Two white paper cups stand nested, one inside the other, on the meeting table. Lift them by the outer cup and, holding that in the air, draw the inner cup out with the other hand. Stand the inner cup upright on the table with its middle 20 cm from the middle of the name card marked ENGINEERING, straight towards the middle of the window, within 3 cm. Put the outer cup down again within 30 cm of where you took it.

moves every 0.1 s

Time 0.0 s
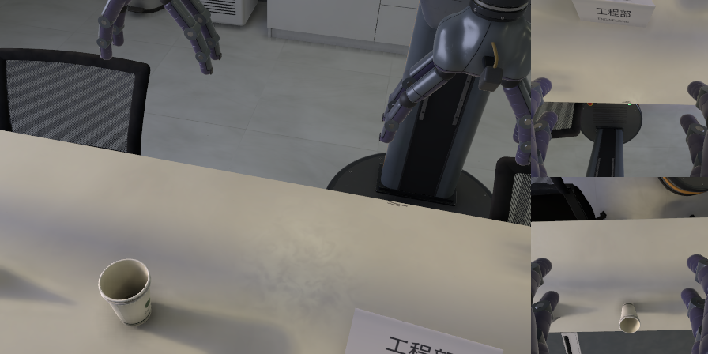C545 R456614439500600500597500475151t522413676i522587676m478587676r478413676e488538540 L563613385500600500403500525151t522588676i522412676m478412676r478588676e664563415

Rt500501500i500499500m500499500r500501500 Lt500499500i500501500m500501500r500499500
R500500500501502500500t500509500i500491500m500491500r500509500 L500500501500501500500t500491500i500509500m500509500r500491500
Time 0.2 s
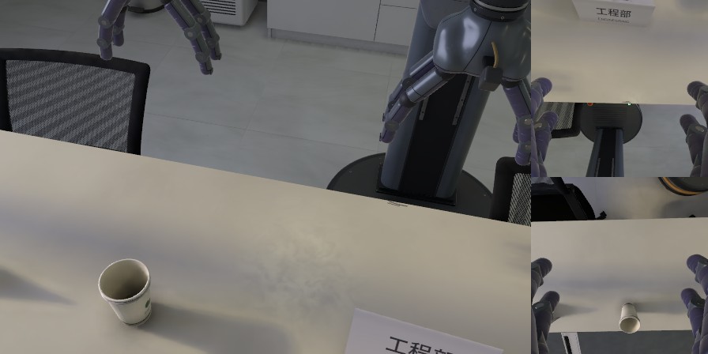C545 R456614439500600500597500475151t522414676i522586676m478586676r478414676e488538540 L563613385500600500403500525151t522586676i522414676m478414676r478586676e664563415

R500500500501504499500t500512500i500488500m500488500r500512500 L498500501499502500500t500488500i500512500m500512500r500488500
R501501501502508499500t500510500i500489500m500489500r500511500 L496501502498505501500t500489500i500511500m500511500r500489500
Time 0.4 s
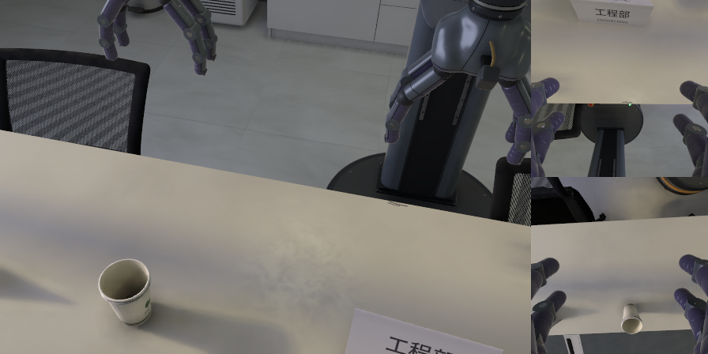C545 R456614439501600501596499471134t522423676i522576676m478576676r478424676e488538539 L562613386500600499404500527134t522577676i522423676m478423676r478577676e663563415

R500503502504513498500t500507499i500490499m500490499r500510499 L494501504497507501500t500493500i500511500m500511500r500489500
R500504501506518497500t500505500i500489500m500489500r500511500 L493501505496509502500t500495500i500511500m500511500r500489500
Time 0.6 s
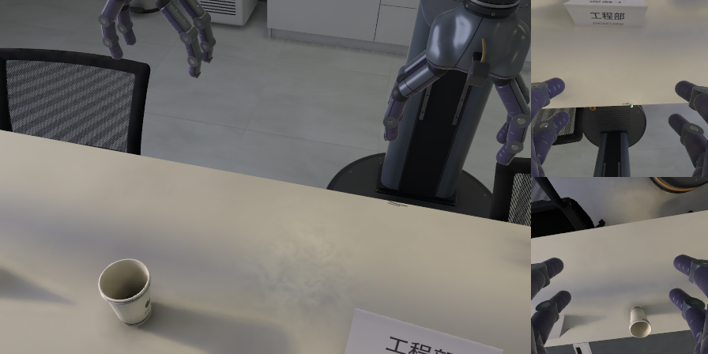C545 R456614439503600505592499460123t522428676i522570676m478570676r478430676e488537537 L561613387499600497406500533123t522572676i522430676m478430676r478570676e663563415

R500505500507522496500t500505500i500490500m500490500r500510500 L490502506495512503500t500495500i500511500m500511500r500489500
R500506501508525494500t500507500i500495500m500495500r500505500 L489502506494513503500t500494500i500504500m500504500r500496500
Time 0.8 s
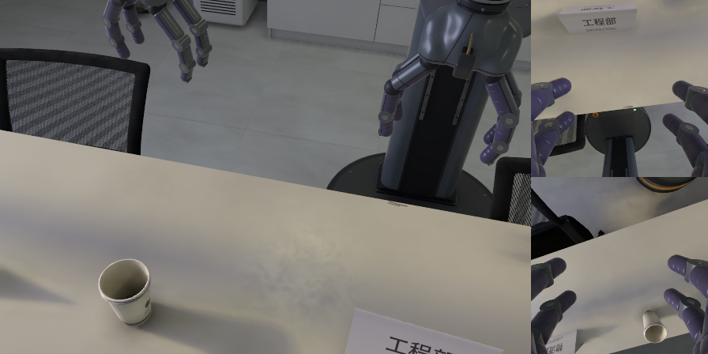C545 R456616439508599510583499444114t522431676i522564676m478564676r478436676e489535533 L558614388496600493409499542113t522569676i522436676m478436676r478564676e663563415

R499507501508526493500t500508500i500497500m500497500r500503500 L488502507494514503500t500493500i500504500m500504500r500496500
R498507501507526493500t500501500i500492500m500492500r500508500 L488502507494515504500t500499500i500501500m500501500r500499500
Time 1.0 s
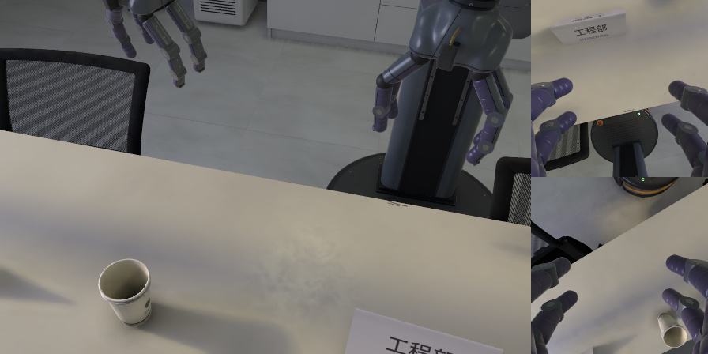C545 R456617440515598514569499428107t522436676i522563676m478563676r478437676e489535528 L555614389493599489415500552108t522565676i522437676m478437676r478563676e664562415

R498508501506527492500t500513501i500473499m500473499r500527499 L488503506494514504500t500494501i500517500m500517500r500483500
R498509500505527491500t500501500i500499500m500499500r500501500 L488503507495514504500t500498500i500502500m500502500r500498500
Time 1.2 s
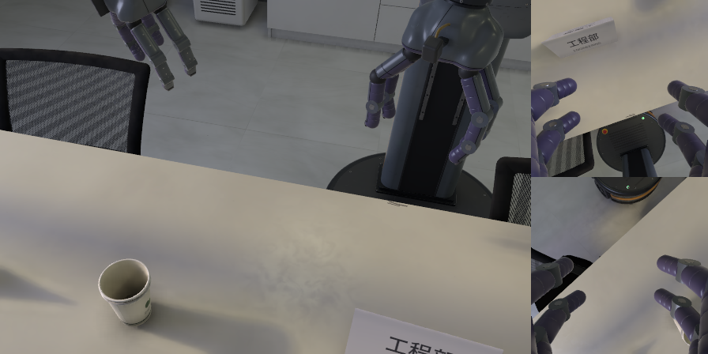C545 R456619440524596514553499415087t522442677i522548676m478548676r478452676e488536525 L553615390489598485421500561098t522563677i522445676m478445676r478555676e664563414

R498510499505526491500t500500499i500509500m500509500r500491500 L487503507495514505500t500492500i500508500m500508500r500491500
R497511498504526490500t500496499 L487504506495514505500t500499499i500493499m500493499r500507499
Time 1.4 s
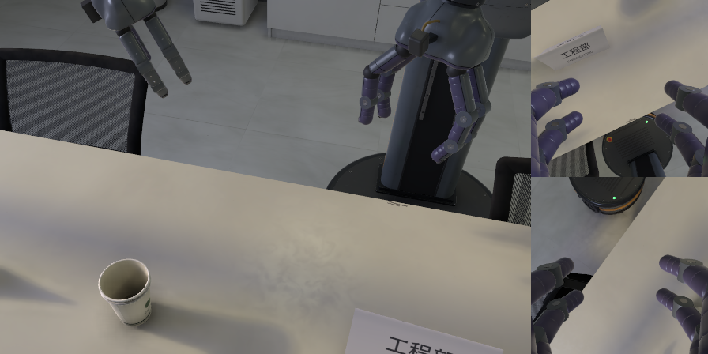C545 R456621439534593512535499406101t522438676i522558676m478558676r478442676e486539523 L549616391483597483428500569094t522559677i522445676m478445676r478554676e665564414

R497511497503526489500 L487504505495515505500
R496513497501526489500 L486503505496514506500i500494500m500494500r500506500
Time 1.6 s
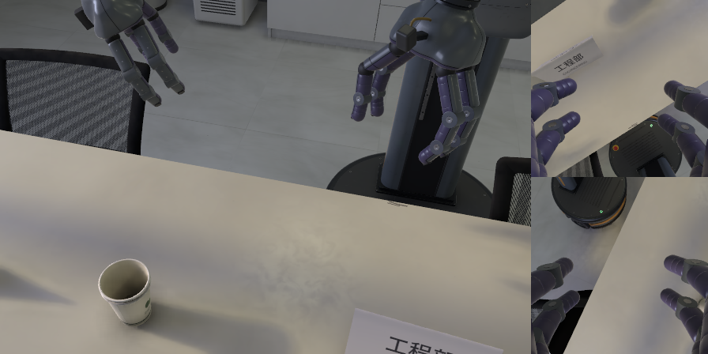C545 R455623438543590506515500401104t522438676i522561676m478561676r478439676e484542522 L546616392478596482437500577101t522560676i522441676m478440676r478559676e665565414

R496514496500526489500 L486504505496514507500
R496515495499526488500 L486505505496514507500
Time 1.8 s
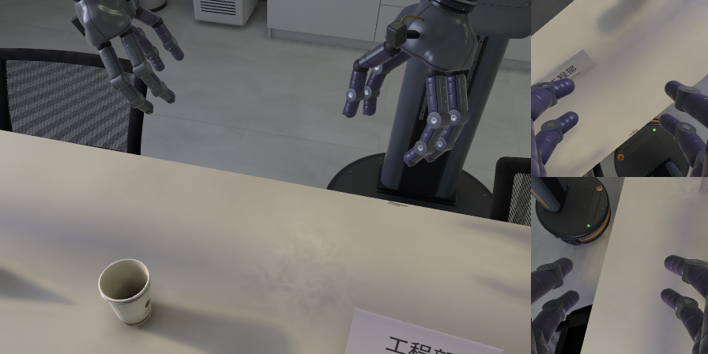C545 R454627437551586497495499400104t522438676i522561676m478561676r478439676e482545524 L543617393471594481445500584103t522561676i522439676m478439676r478561676e667567413

R496516493498526488500 L485505505496514506500
R496517492497526489500 L485505504497514506500
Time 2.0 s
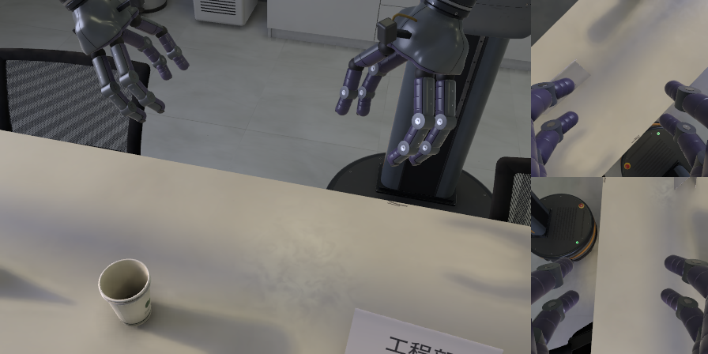C545 R454630435557581485475500403104t522438676i522561676m478561676r478439676e479550527 L539618394465592482455500589103t522561676i522439676m478439676r478561676e667569413

R496518491495526489500 L484506504497514507500
R495520489494526488500 L483506503497514508500
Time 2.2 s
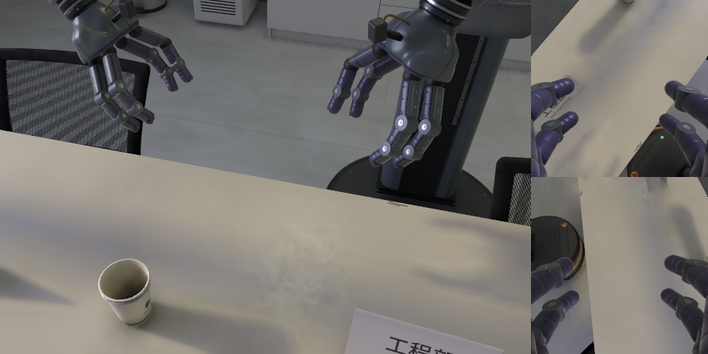C545 R453634432559575470456499410104t522438676i522561676m478561676r478439676e478554532 L535620395459590484465500594103t522561676i522439676m478439676r478561676e667572412

R495523486493525488500 L483506502498514508500
R494526483491525490500 L482508501499514508500
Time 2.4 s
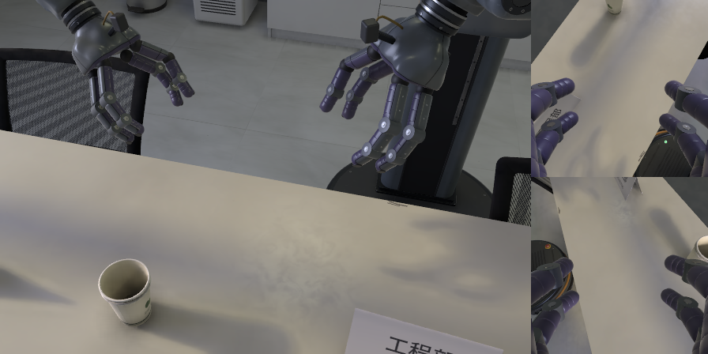C545 R451639428559567455439500420104t522438676i522561676m478561676r478439676e476559537 L531621396452587488475500597103t522561676i522439676m478439676r478561676e667575411

R493528481490525490500 L480509500499514508500
R492530478488525491500 L479509500499514508500
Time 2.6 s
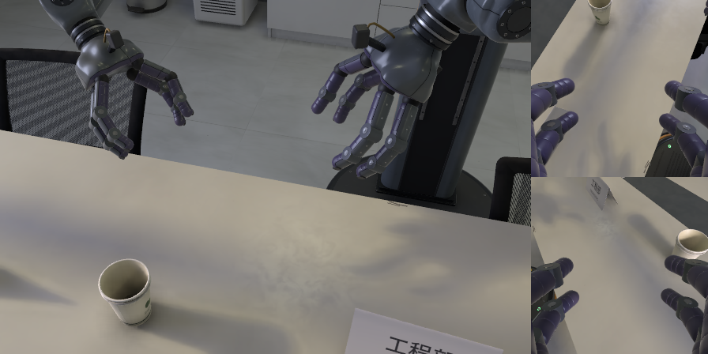C545 R450645423554559440425500433104t522438676i522561676m478561676r478439676e475565542 L526623396446584493486500599103t522561676i522439676m478439676r478561676e666580411

R491533474487524492500 L478510500499514508500
R490535471487522492500 L476512500499513508500
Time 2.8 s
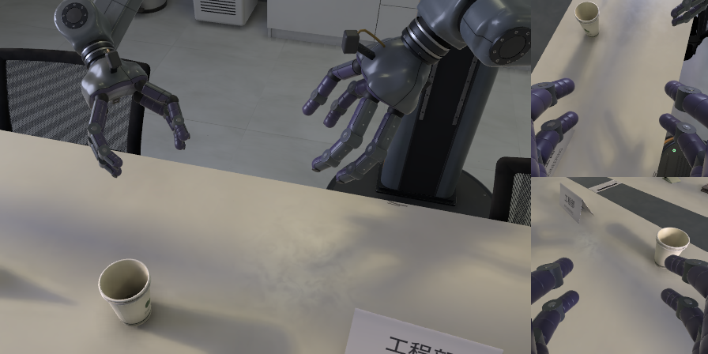C545 R448652417546549426415500447104t522438676i522561676m478561676r478438676e473571545 L521625396441581498497500600103t522561676i522439676m478439676r478561676e664585410

R489537468486521493500 L475512497500512508500
R489538467486520495500 L475512496501511508500
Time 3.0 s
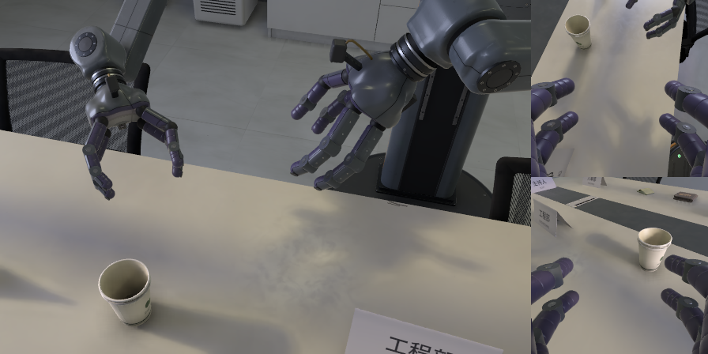C545 R445660409536539415408501461104t522438676i522561676m478561676r478438676e472581545 L515628395437577504506500600103t522561676i522439676m478439676r478561676e661590410

R490537467487517497500 L476513496500509507500
R491532469489514498500 L479511496500507506500
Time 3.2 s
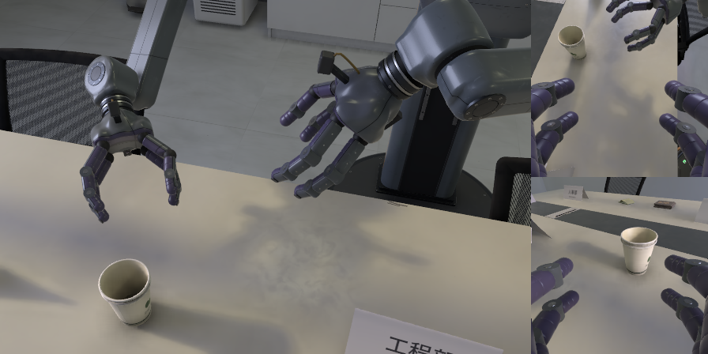C545 R443668402528530409404501471104t522438676i522561676m478561676r478438676e471591544 L509630395434574509513500599103t522561676i522439676m478439676r478561676e657595411

R492526474491511499500 L483509496501506505500
R493519481494508500500 L488507497500504504500
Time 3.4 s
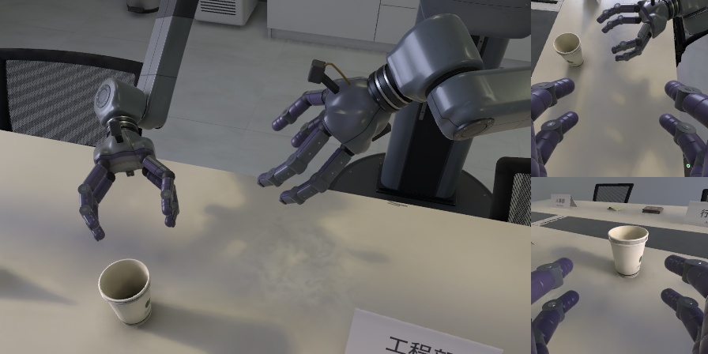C545 R441673397522524405403501478104t522438676i522561676m478561676r478438676e472601541 L506632394432572512517499599103t522561676i522439676m478439676r478561676e653599412

R495512487496505500500 L492504498500502503500
R498505493497503500500 L496501500
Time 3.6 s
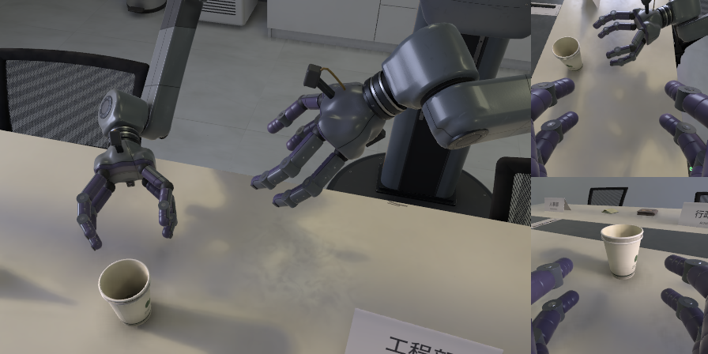C545 R440675394519521404402501480104t522438676i522561676m478561676r478438676e472606540 L504633393431571513518500598103t522561676i522439676m478439676r478561676e651600413

L499500500
L500500500
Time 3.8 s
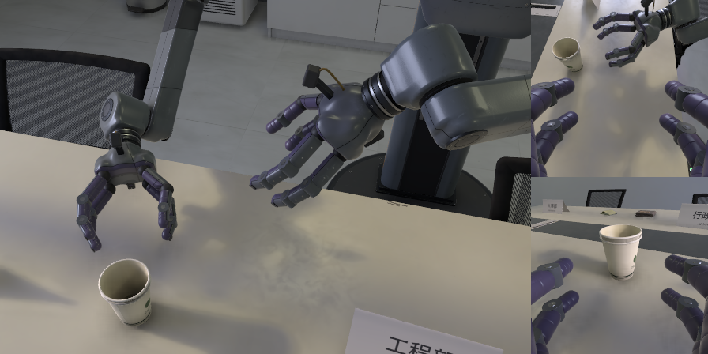C545 R440675394518521404402501481104t522438676i522561676m478561676r478438676e472607539 L504633393431571513518500598103t522561676i522439676m478439676r478561676e651601413

R500499500
hold
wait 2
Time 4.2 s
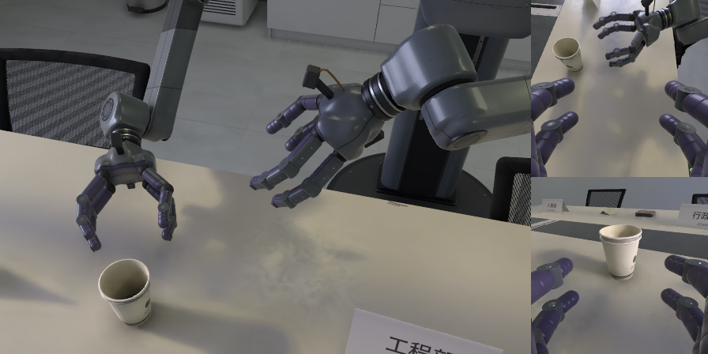C545 R440675394518521404402500481104t522438676i522561676m478561676r478438676e472607539 L504633393431571513518500598103t522561676i522439676m478439676r478561676e651601413

R499499500
hold
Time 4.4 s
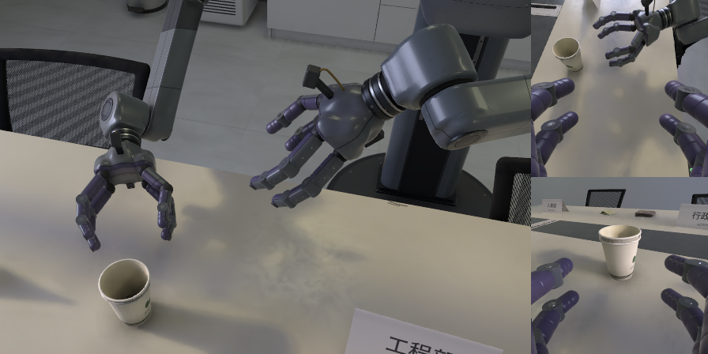C545 R439675394518521404402500481104t522438676i522561676m478561676r478438676e472607539 L504633393431571513518500598103t522561676i522439676m478439676r478561676e651601413

hold
R501500499
R501501496
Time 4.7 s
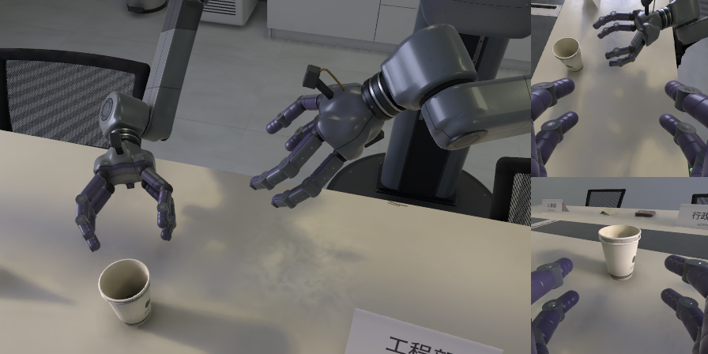C545 R440675394518521404402500481104t522438676i522561676m478561676r478438676e472607539 L504633393431571513518500598103t522561676i522439676m478439676r478561676e651601413

R502504491
R503508483
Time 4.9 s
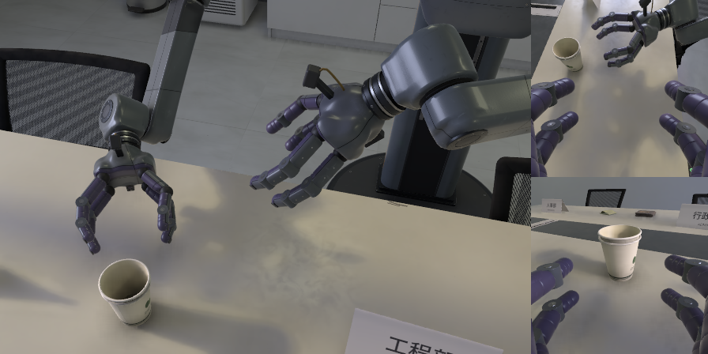C545 R440676392518521404402500481104t522438676i522561676m478561676r478438676e473609538 L504633393431571513518500598103t522561676i522439676m478439676r478561676e651601413

R503511475t500508500i500496500m500496500r500504500
R504512470i500490500m500490500r500510500
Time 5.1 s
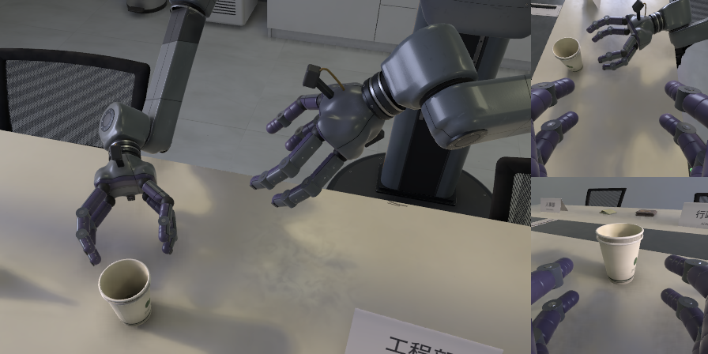C545 R441678386519521404402500481101t522440676i522561676m478561676r478439676e474615534 L504633393431571513518500598103t522561676i522439676m478439676r478561676e651601413

R505510467i500495500m500495500r500505500
R505506467t500501500i500495500m500495500r500505500
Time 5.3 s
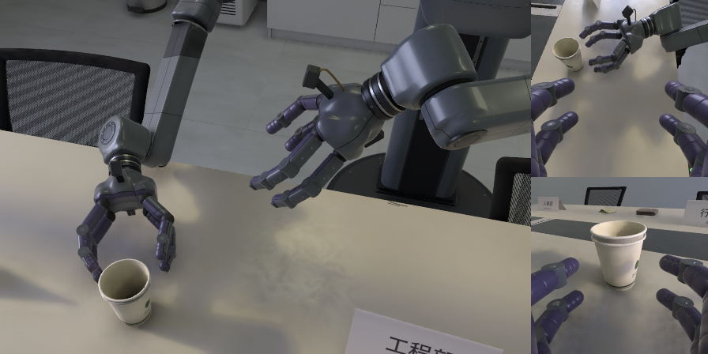C545 R442681379519521404402500481090t522445676i522555676m478555676r478445676e475621529 L504633393431571513518500598103t522561676i522439676m478439676r478561676e651601413

R505503471i500497500m500497500r500503500
R504501478
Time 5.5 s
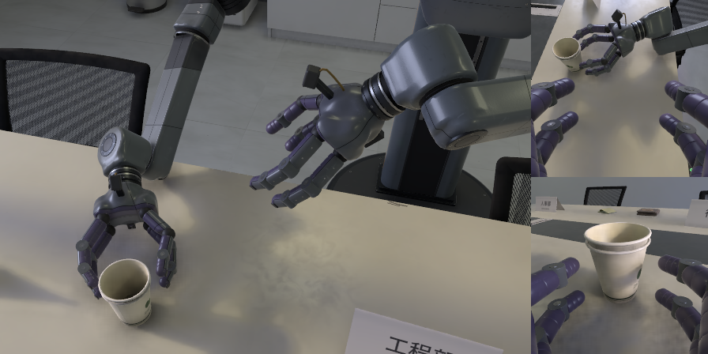C545 R443682372519520404402500481089t522445676i522553676m478553676r478447676e477624523 L504633393431571513518500598103t522561676i522439676m478439676r478561676e651600413

R503500484t500499500i500499500m500499500r500501500
R501499490t500507500i500489499m500489499r500511499
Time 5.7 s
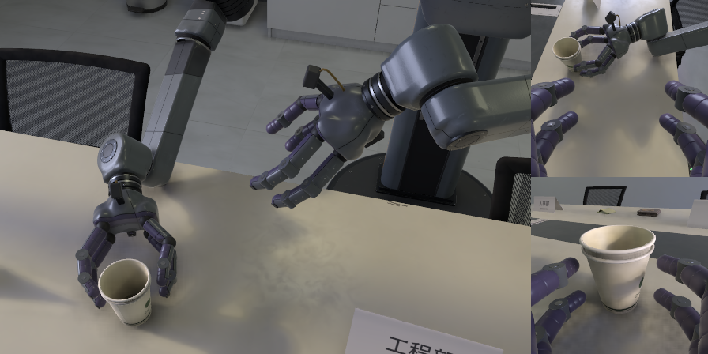C545 R444682369519521404402500481088t522445676i522552676m478552676r478448676e478626520 L504633393431571513518500598103t522561676i522439676m478439676r478561676e651600413

R501500494t500503500i500499500m500499500r500501500
Rt500508499i500491499m500491499r500509499
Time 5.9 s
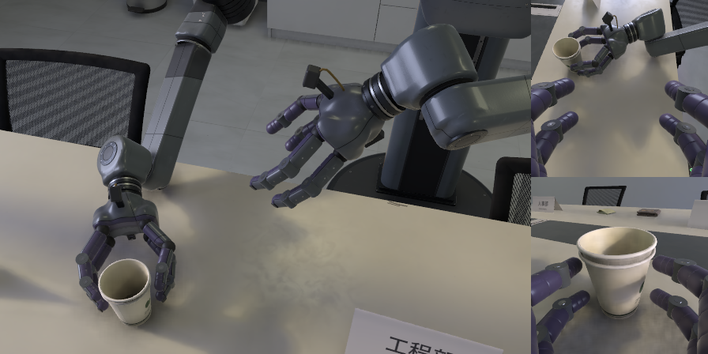C545 R444682367518521404402500481078t522449676i522547676m478547676r478453676e478626519 L504633393431571513518500598103t522561676i522439676m478439676r478561676e651601413

Rt500499500i500505500m500505500r500495500
hold
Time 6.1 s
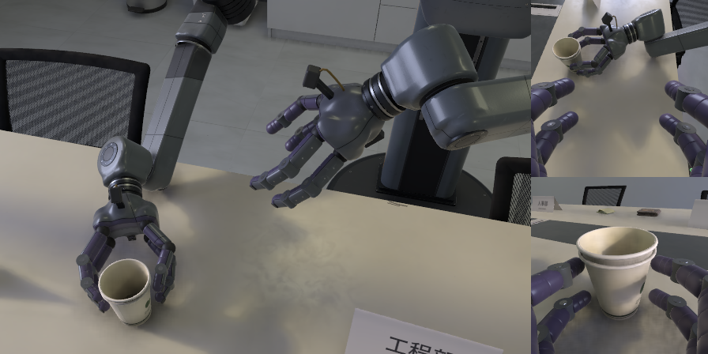C545 R444682367518521404402500481075t522452675i522546675m478546675r478454675e478626518 L504633393431571513518500598103t522561676i522439676m478439676r478561676e651601413

hold
Rt500505500i500494500m500494500r500506500
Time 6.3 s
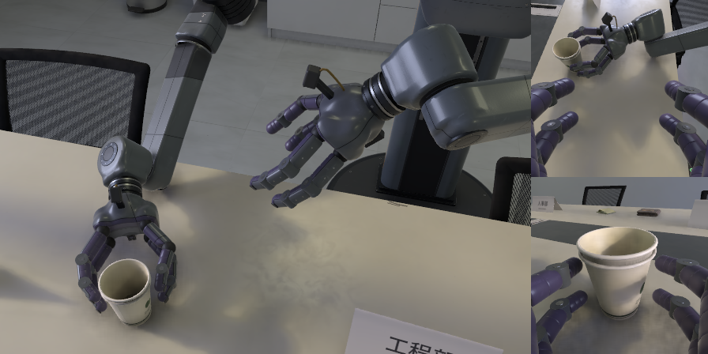C545 R444682367518521404402500481083t522449676i522551676m478551676r478449676e478626518 L504633393431571513518500598103t522561676i522439676m478439676r478561676e651601413

Rt500512500i500488500m500488500r500512500
Rt500512500i500488500m500488500r500512500
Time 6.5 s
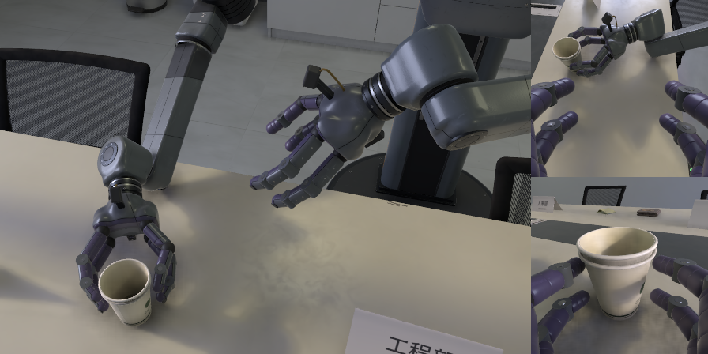C545 R444682367518521404402500481071t522455676i522545676m478545676r478455676e478626518 L504633393431571513518500598103t522561676i522439676m478439676r478561676e651601413

Rt500511500i500490500m500490500r500510500
Rt500501500i500497500m500498500r500502500
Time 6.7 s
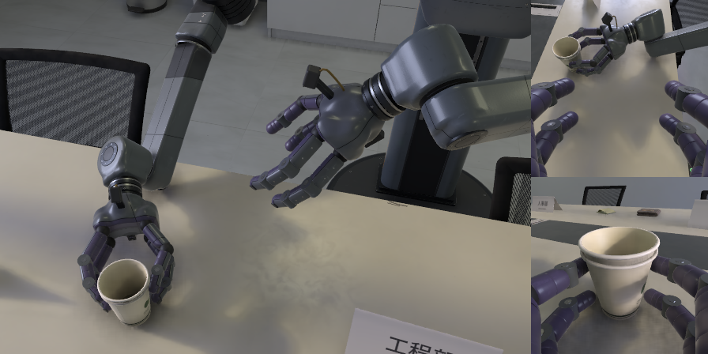C545 R444682367518521404402500481063t522459676i522542676m478538676r478462676e478626519 L504633393431571513518500598103t522561676i522439676m478439676r478561676e651601413

hold
R500499500i500496499
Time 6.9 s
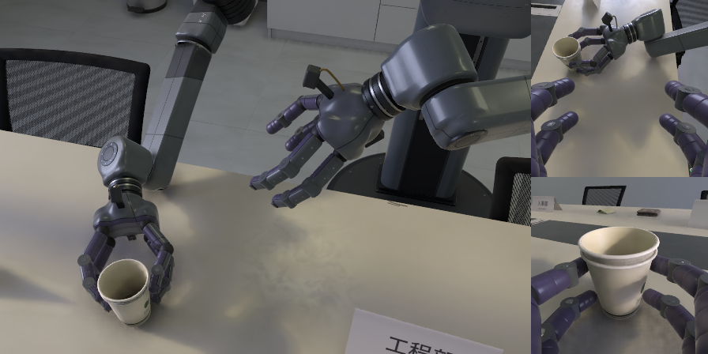C545 R444682367518521404402500481064t522458676i522542676m478538676r478462676e478626519 L504633393431571513518500598103t522561676i522439676m478439676r478561676e651601413

R501497500500498500500t500505499i500493499m500497499r500503499
R501494500500496500500
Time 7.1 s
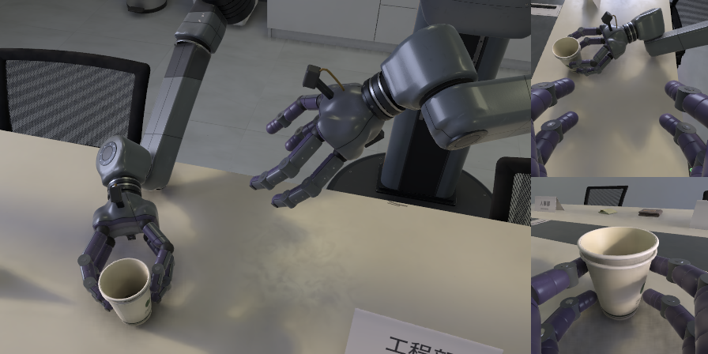C545 R444681367520521404402500479063t522459676i522541676m478537675r478463675e478626518 L504633393431571513518500598103t522561676i522439676m478439676r478561676e651601413

R502491501500493500500
R505489504500489500500
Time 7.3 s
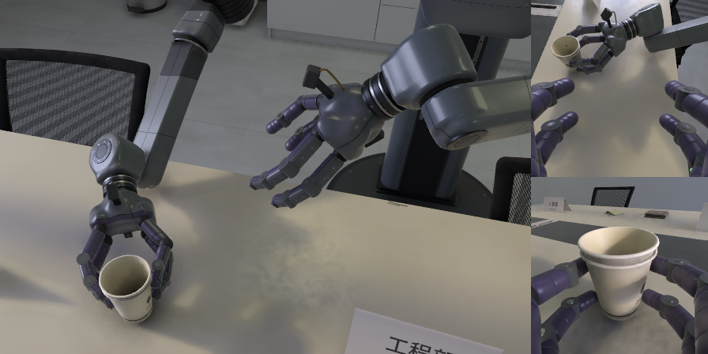C545 R445679367526521406404500473063t522459676i522541676m478536675r478464675e477625517 L504633393431571513518500598103t522561676i522439676m478439676r478561676e651601413

R508485505500486500500
R511483507500484500500
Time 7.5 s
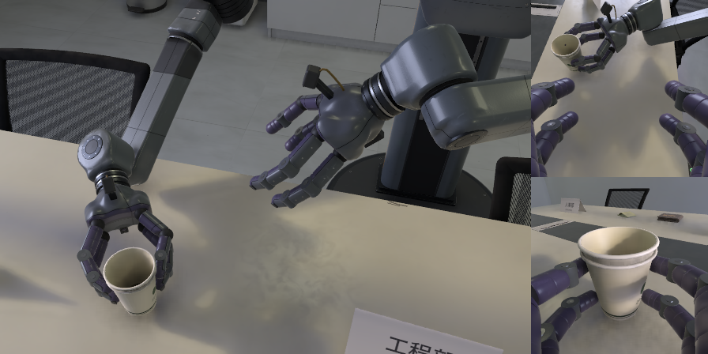C545 R447675369536521409407500463063t522459676i522541676m478536675r478464675e477623514 L504633393431571513518500598103t522561676i522439676m478439676r478561676e651601413

R517484511500483500500
R522486513500482500500
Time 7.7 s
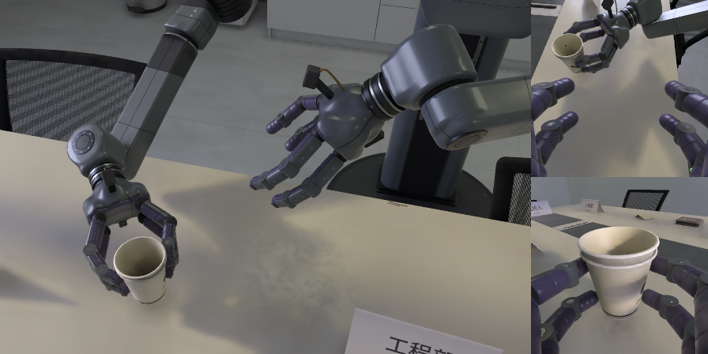C545 R452672372547521414412500452063t522459676i522541676m478536675r478464675e477621512 L504633393431571513518500598103t522561676i522439676m478439676r478561676e651601413

R526487515500482500500
R529489517500483500500
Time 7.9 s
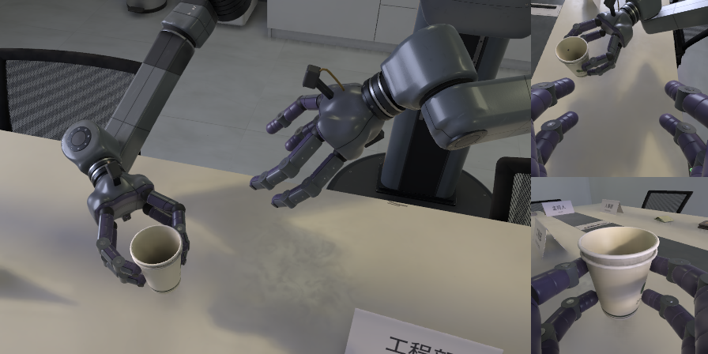C545 R458669375558521421419500441063t522459676i522541676m478536675r478464675e477620511 L504633393431571513518500598103t522561676i522439676m478439676r478561676e651601413

R532491519500484500500
R534492520500484500500
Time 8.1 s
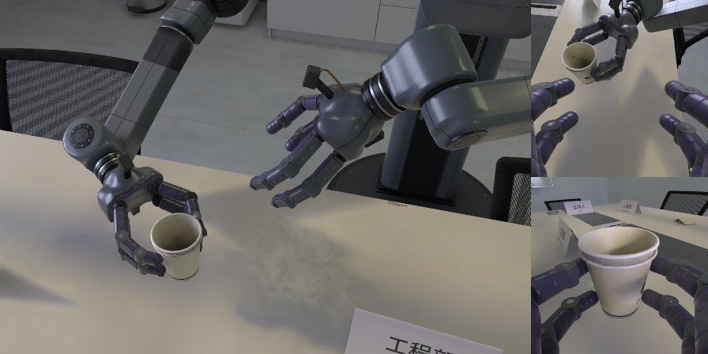C545 R465668380566521428427500432063t522459676i522541676m478536675r478464675e476619512 L504633393431571513518500598103t522561676i522439676m478439676r478561676e651601413

R535494520500485500500
R536495520500486499500
